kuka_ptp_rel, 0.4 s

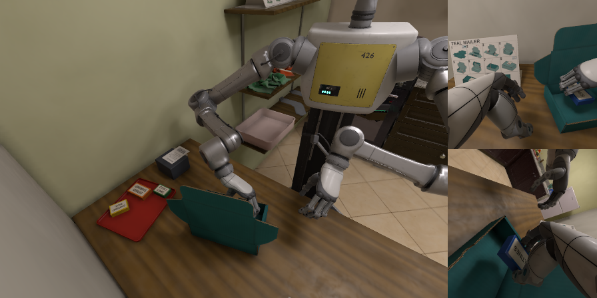R joints 22 57 -34 119 73 -54 -57, 574 -240 969, 43 3 -90, -6 100 0, 47, tips 13 18 134, 25 81 135, 7 82 135, -11 76 131. L joints 48 30 -81 129 5 -92 124, 493 -54 1020, 11 -46 -88, -97 -23 0, 58, tips 13 -14 134, 25 -88 135, 7 -88 135, -11 -88 131. Torso joints 859. Base. Camera 964 -83 1599, -69 -35 -63, -40 91 -7

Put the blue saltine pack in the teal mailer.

R: PTP_REL {A1 -2.06, A2 -3.27, A3 -2.74, A4 -5.46, A5 -1.81, A6 3.59, A7 -4.70}
R: GRIP(32.5)
R: SET_thumb({thumb_x 0.0, thumb_y -0.9, thumb_z 1.0})
L: PTP_REL {A1 -0.01, A2 0.03, A3 0.01, A4 -0.01, A5 0.00, A6 0.05, A7 0.00}
L: GRIP(57.4)
